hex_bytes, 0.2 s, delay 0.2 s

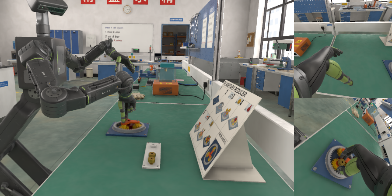R -104 330 1126, 0 100 0, 5 0 100, 30, tips 15 24 124, 24 69 125, 7 69 125, -10 40 65, -22 39 59. L -140 145 1599, 18 84 -52, -95 1 -32, 96, tips 15 12 123, 21 -106 124, 4 -106 125, -13 -107 122, -28 -104 102. Base. Camera 399, 0 20 98, 100 -2 0

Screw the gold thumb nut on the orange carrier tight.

7FC8048027FE7E6486D3080181D8018017D38018017DE8018008008008008008007FB7FB800800800800000800800800800800800800800800800800800800800800800800800
